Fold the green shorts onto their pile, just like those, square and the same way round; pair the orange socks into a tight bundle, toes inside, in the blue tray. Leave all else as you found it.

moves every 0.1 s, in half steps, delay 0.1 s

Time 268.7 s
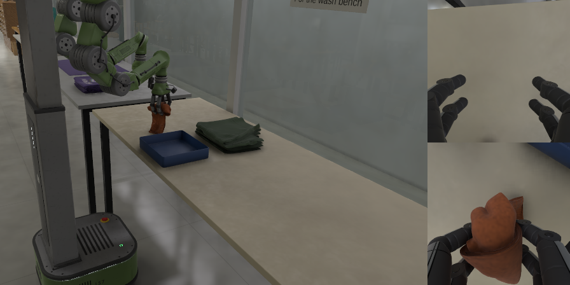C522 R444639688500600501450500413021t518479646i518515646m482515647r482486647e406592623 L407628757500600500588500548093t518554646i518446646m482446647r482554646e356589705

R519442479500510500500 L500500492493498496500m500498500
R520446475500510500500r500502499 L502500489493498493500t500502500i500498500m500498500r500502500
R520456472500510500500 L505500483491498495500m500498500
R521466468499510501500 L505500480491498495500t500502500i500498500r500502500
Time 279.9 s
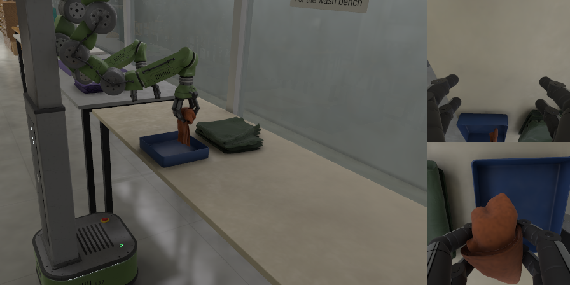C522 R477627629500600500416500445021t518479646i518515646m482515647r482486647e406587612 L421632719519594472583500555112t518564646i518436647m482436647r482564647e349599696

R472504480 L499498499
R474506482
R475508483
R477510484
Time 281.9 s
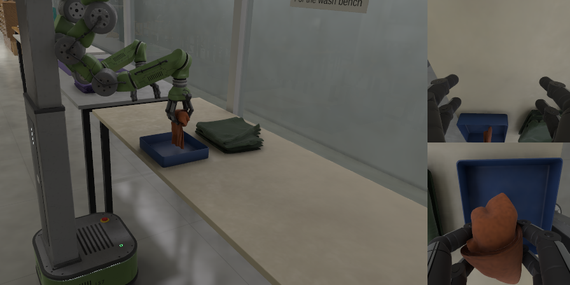C522 R472628625500600501417501445021t518479646i518515646m482515647r482486647e399588611 L421632719519594472583500555112t518564646i518436647m482436647r482564647e349599696

hold
hold
hold
L500498500
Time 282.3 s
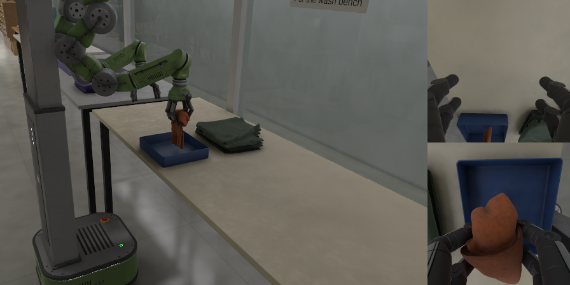C522 R472628625500600501417501445021t518479646i518515646m482515647r482486647e399588611 L421632719519594472583500555112t518564646i518436647m482436647r482564647e349599696

R501500501 L503498503 B498500500
R506500505 L506498505 B496500500
R510498507 L509498505 B493500500
R512496508 L510498507 B491500500
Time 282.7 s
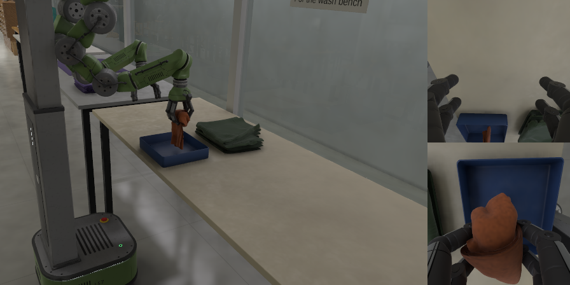C522 R472628625500600500417500445021t518479646i518515646m482515647r482486647e399588610 L422632719519594472583500555112t518564646i518436647m482436647r482564647e349599696

R513498509 L513498509 B489500500
R516498512 L516498512 B488500500
R521498516 L522500514 B487500500
R523498516 L523500516 B486500500
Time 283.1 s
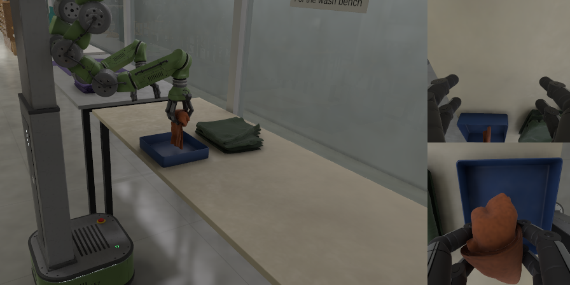C522 R472628625500600500417500445021t518479646i518515646m482515647r482486647e400588609 L421631719519594472583500555112t518564646i518436647m482436647r482564647e349599696

R523500516 L525500517 B485500500
R525500517 L525498517 B484500500
R525498517 L525498517 B484500500
R525496517 L525498517 B484500499
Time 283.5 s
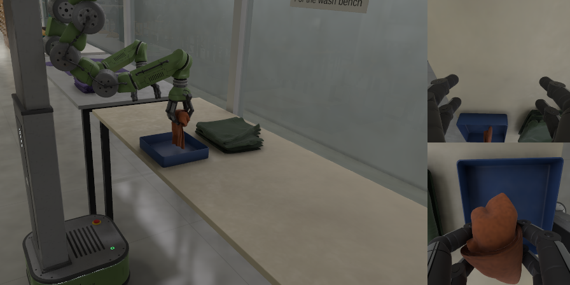C522 R472628625500600500417500445021t518479646i518515646m482515647r482486647e400588607 L422632719519594472583500555112t518564646i518436647m482436647r482564647e349598696

R523498516 L523498516 B484500499
R523500516 L523498516 B484500500
R522498514 L522498514 B486500500
R521498513 L519500515 B487500500
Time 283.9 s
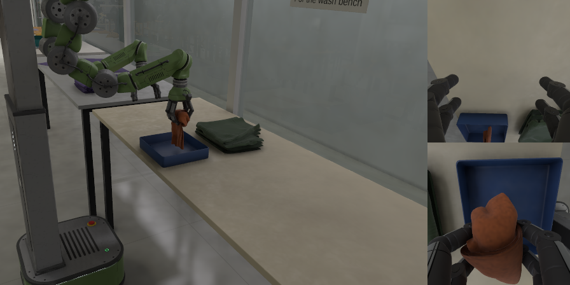C522 R472628625500600500417500445021t518479646i518515646m482515647r482486647e401588605 L421632718519594472583500555112t518564646i518436647m482436647r482564647e349598696

R518498513 L518500513 B489500500
R515498511 L515500511 B490500500
R510498507 L510498507 B492500500
R507500504 L506498505 B494500500
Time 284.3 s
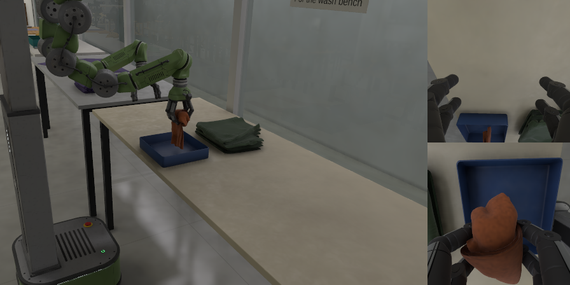C522 R472628625500600500416500445021t518479646i518515646m482515647r482486647e401587604 L422632718519594472583500555112t518564646i518436647m482436647r482564647e348597696

R503498503 L503498503 B496500500
hold
L500500500
hold
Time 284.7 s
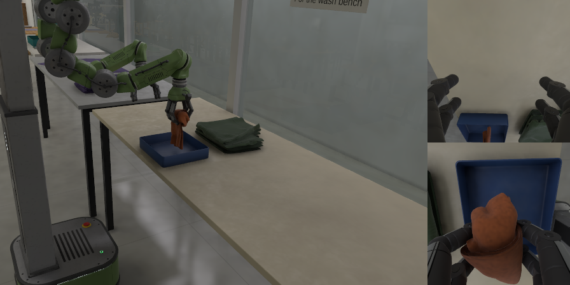C522 R472628624500600501417500445021t518479646i518515646m482515647r482486647e400587603 L421632718519594472583500555112t518564646i518436647m482436647r482564647e348596696

hold
L497498500
hold
hold
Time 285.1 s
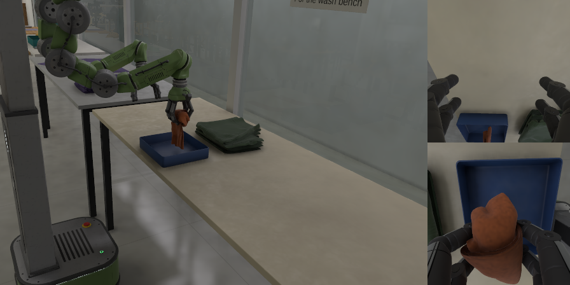C522 R472628625500600501417500445021t518479646i518515646m482515647r482486647e400587603 L421632718519594472583499555112t518564646i518436647m482436647r482564647e348596696

hold
hold
R493498496
R485500492
R481502488
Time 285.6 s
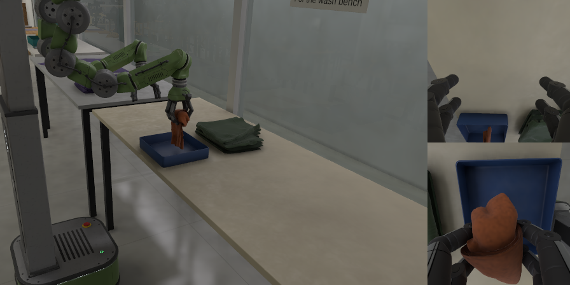C522 R471628624500600501416500445021t518479646i518515646m482515647r482486647e400587603 L421632718519594472583500555112t518564646i518436647m482436647r482564647e348596696

R481502488
R481504488
R484506488
R485510489499500501500
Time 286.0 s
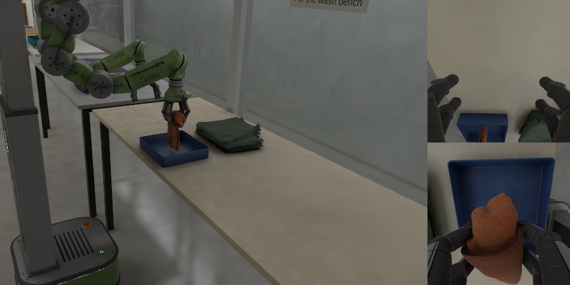C522 R468629622500600501416501445021t518479646i518515646m482515647r482486647e396588602 L421632718519594472583499555112t518564646i518436647m482436647r482564647e348596696

R485512492
R488518495
R491520495
R497522497
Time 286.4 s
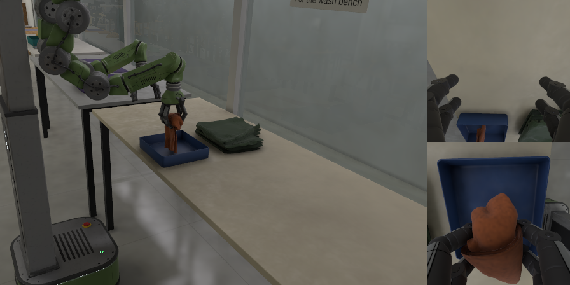C522 R465632620500600500416500445021t518479646i518515646m482515647r482486647e393590601 L421632718519594472583500555112t518564646i518436647m482436647r482564647e348596696

R501522501
R504522504
R507522507
R512520508
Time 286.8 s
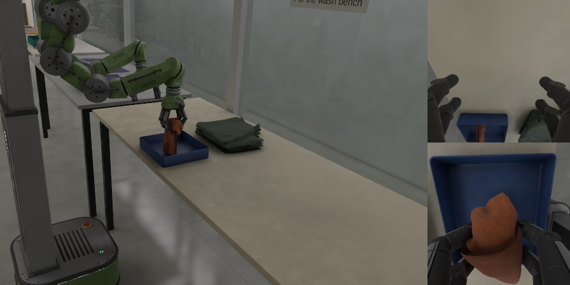C522 R465637620500600500416500445021t518479646i518515646m482515647r482486647e393592601 L421632718519594472583499555112t518564646i518436647m482436647r482564647e348596696

R515518511
R516518512
R518516510
R516514512
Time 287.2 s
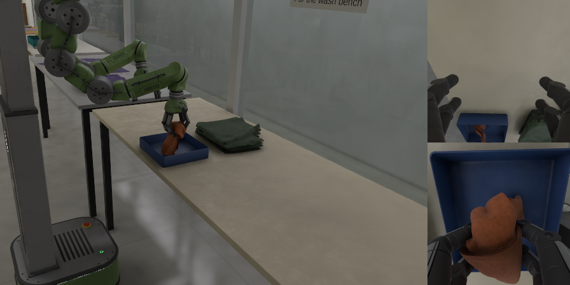C522 R469641623499600500417499445021t518479646i518515646m482515647r482486647e396594602 L421632718519594472583499555112t518564646i518436647m482436647r482564647e348596696

R513510509
R507504507
R501500501
hold
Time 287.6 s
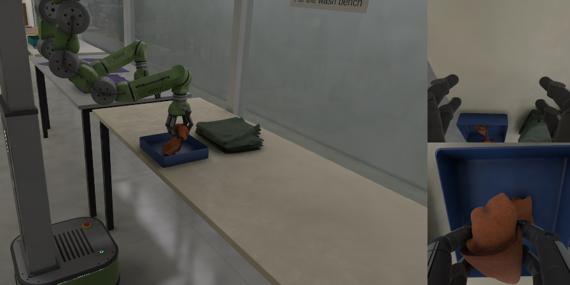C522 R472644625499600500417499445021t518479646i518515646m482515647r482486647e399595603 L421632718519594472583499555112t518564646i518436647m482436647r482564647e348596696

hold
hold
hold
hold
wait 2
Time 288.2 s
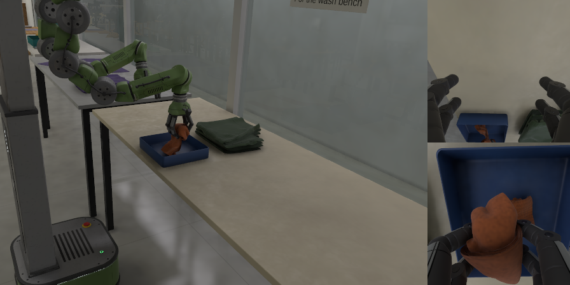C522 R472644625500600500417500445021t518479646i518515646m482515647r482486647e399595603 L421632718519594472583500555112t518564646i518436647m482436647r482564647e348596696

R496502499
R493506496
R491510495
R490512493
R488514492
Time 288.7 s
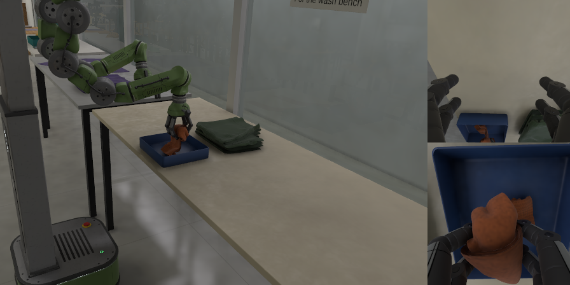C522 R471645624500600500416500445021t518479646i518515646m482515647r482486647e398595603 L421632718519594472583499555112t518564646i518436647m482436647r482564647e348596696

R487514491
R482514490
R481516488
R481516488
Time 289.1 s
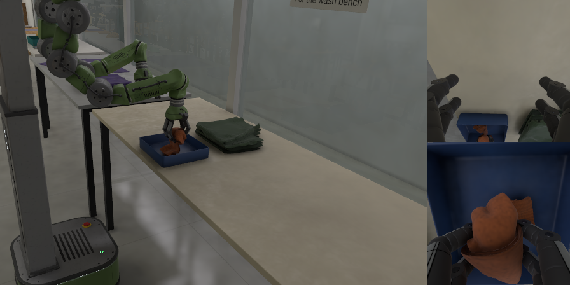C522 R469648623500600500417500445021t518479646i518515646m482515647r482486647e395597602 L421632718519594472583500555112t518564646i518436647m482436647r482564647e348596696

R481516488
R484516491
R485518492
R490516493
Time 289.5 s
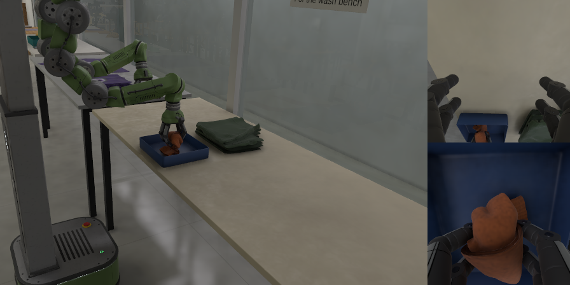C522 R465652620500600500416500445021t518479646i518515646m482515647r482486647e391599600 L421632718519594472583499555112t518564646i518436647m482436647r482564647e348596696

R491512495
R494506497
R497502497
hold
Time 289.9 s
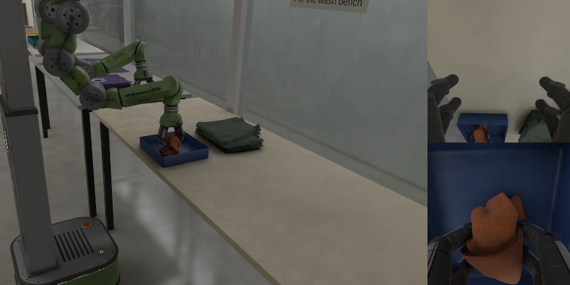C522 R464655619500600500416500445021t518479646i518515646m482515647r482486647e389599600 L421632718519594472583499555112t518564646i518436647m482436647r482564647e348596696

hold
R496502499
R494506497
R494508497
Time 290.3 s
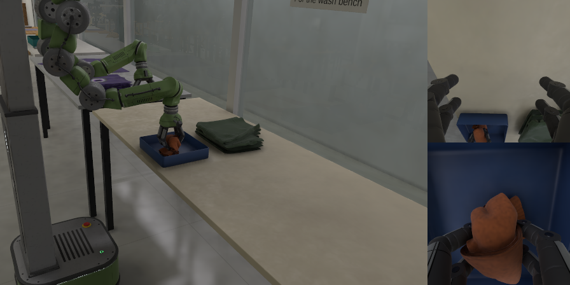C522 R464655619500600500416500445021t518479646i518515646m482515647r482486647e389600600 L421632718519594472583499555112t518564646i518436647m482436647r482564647e348596696

R497506497
Rt500499501i500503501m500501500r500499500
Rt500500501i500505501m500504500r500495500
R497498500t500495500i500511500m500511500r500487500
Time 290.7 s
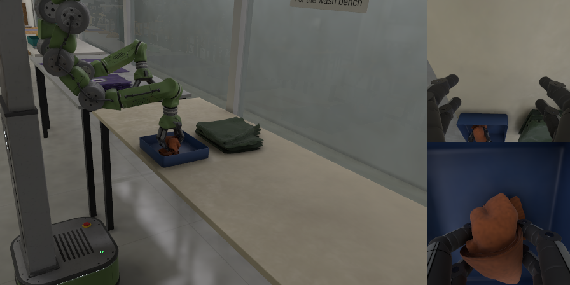C522 R463657619500600500417500445021t518478646i518515646m482515647r482486647e389600600 L421632718519594472583499555112t518564646i518436647m482436647r482564647e348596696

R497496500t500501500i500504500m500505500r500494500
Rt500496500i500507500m500508500r500491500
R499496499t500498500i500503500m500503500r500497500
R499496499t500492500i500508500m500508500r500492500
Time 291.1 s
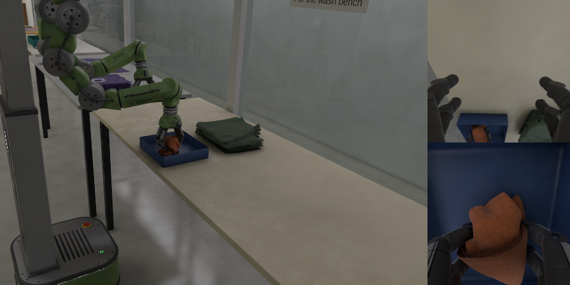C522 R463656619500600500416500445033t518475647i518524647m482524647r482475647e389600600 L421632718519594472583499555112t518564646i518436647m482436647r482564647e348596696

Rt500489500i500512500m500512500r500489500
Rt500486500i500514500m500514500r500486500
hold
hold
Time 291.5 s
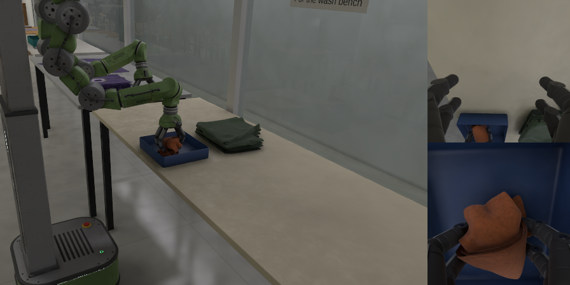C522 R463656619500600500416500445059t518462647i518537647m482537647r482463647e389600600 L421632718519594472583499555112t518564646i518436647m482436647r482564647e348596696

hold
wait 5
R500498500t500499500i500502500m500502500r500498500
R501498501t500498500i500503500m500503500r500497500
R503498503t500492500i500509500m500509500r500492500
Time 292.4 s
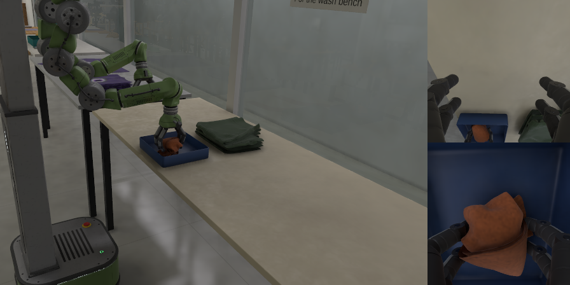C522 R463656619500600500416500445067t518458647i518541647m482541647r482459647e389600600 L421632718519594472583499555112t518564646i518436647m482436647r482564647e348596696

Rt500498500i500503500m500503500r500497500
R501498501t500494500i500506500m500506500r500494500
R503498503t500497500i500503500m500503500r500497500
R503498503t500492500i500508500m500508500r500491500
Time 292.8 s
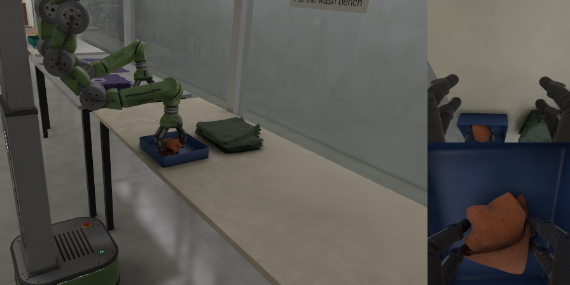C522 R464656619500600500416500445079t518452647i518547647m482547647r482453647e390600600 L421632718519594472583499555112t518564646i518436647m482436647r482564647e348596696

R503496503t500498500i500503500m500503500r500497500
R501494501t500494500i500507500m500507500r500493500
R501490501t500490500i500510500m500510500r500490500
R500480500t500485500i500515500m500515500r500485500
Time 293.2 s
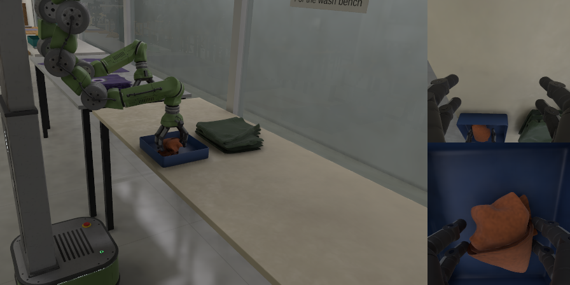C522 R465655620500600500416500445092t518446647i518554647m482554647r482446647e391599600 L421632718519594472583499555112t518564646i518436647m482436647r482564647e348596696

R500470500i500511499m500511499r500489499
R499462501
R500454500
R501446499i500501500m500501500
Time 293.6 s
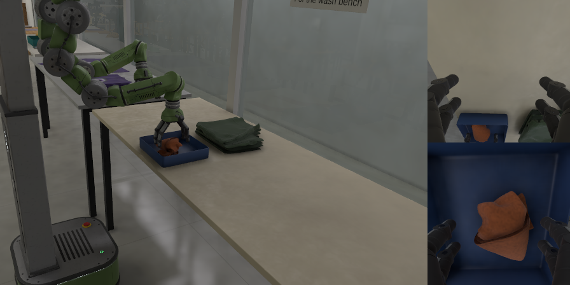C522 R465650620500600500416500445118t518433647i518566647m482566647r482434647e391598600 L421632718519594472583499555112t518564646i518436647m482436647r482564647e348596696

R504442496
R507436495
R507434495
R505440494
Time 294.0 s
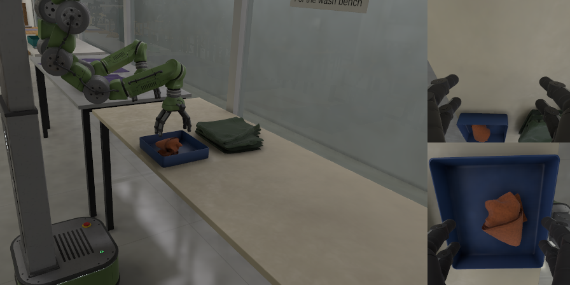C522 R467636620500600500417500445119t518433647i518567647m482568647r482433646e393593601 L421632718519594472583500555112t518564646i518436647m482436647r482564647e348596696

R505450494
R503470497
hold
hold
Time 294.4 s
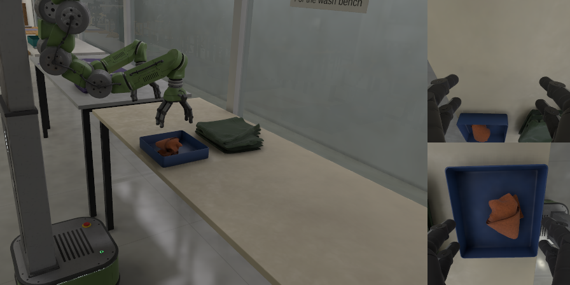C522 R468627619500600500416500445119t518433647i518567647m482567647r482433646e396588601 L421632718519594472583499555112t518564646i518436647m482436647r482564647e348596696

hold
R505498488501500499500r500499500 L494496500501500499500t500501500i500499500m500499500r500501500
R512496478503500497500t500499500i500501500m500501500 L489492503i500498500m500498500r500502500
R518494471 L488490505504498498500t500501500
R522492466504500498500t500499500i500501500m500501500r500499500 L488490505504498498500t500502500i500498500m500498500r500502500
